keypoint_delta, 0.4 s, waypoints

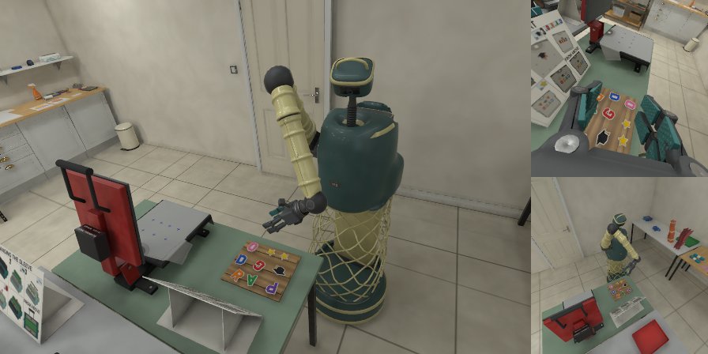R -59 817 898, -74 60 29, 37 1 93, 66. Base. Camera 1149, -6 55 83, 99 11 0

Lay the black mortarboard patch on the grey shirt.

R496663480504501548540500529
